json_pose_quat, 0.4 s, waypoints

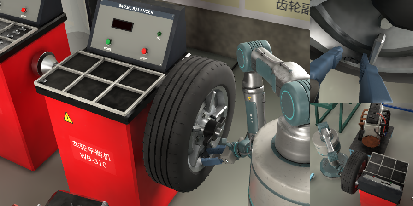R 449 -234 458, 86 -5 -51, 2 -99 13, 50. Camera -184 1064 1833, 45 -66 -61, -85 -52 -7
{"arm": {"position": [0.449, -0.234, 0.458], "rotation": [0.051, 0.868, 0.039, 0.493], "gripper": 0.050}}

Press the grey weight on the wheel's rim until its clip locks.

{"arm": {"position": [0.438, -0.231, 0.472], "rotation": [0.053, 0.867, 0.039, 0.493]}}
